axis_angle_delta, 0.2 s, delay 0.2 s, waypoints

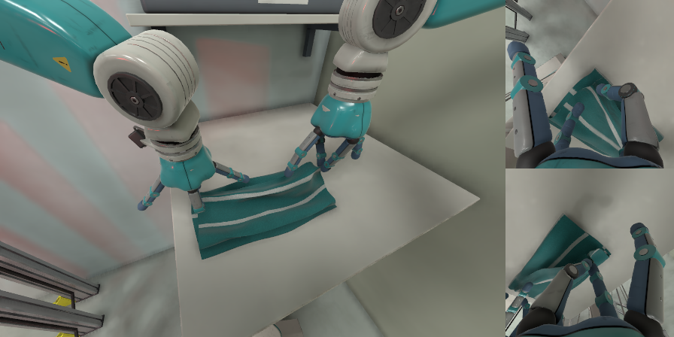R 392 -171 88, 0 0 -100, -97 -23 0, 0, tips 0 -5 125, 76 0 121, 0 5 127, -75 0 122. L 378 74 40, 15 4 -99, 96 24 16, 30, tips 0 22 122, 94 0 110, 0 -21 122, -96 0 109. Base. Head -6 42. Camera 160 -9 297, 74 -8 -67, -10 -99 0

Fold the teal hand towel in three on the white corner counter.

right position: 0.1 0.0 0.0; thumb: 0.0 3.2 -2.6; index: 0.0 0.0 0.0; middle: 0.0 -4.5 -4.1; ring: 0.0 0.0 0.0
left position: 0.7 -0.1 -1.5; rotation: -0.24 0.86 -0.45 5.6; gripper: 2.7; thumb: 0.0 -0.1 0.1; index: 0.1 0.0 -0.2; middle: 0.0 0.1 0.1; ring: 0.0 0.0 0.0
base: 0.0 0.0 0.0
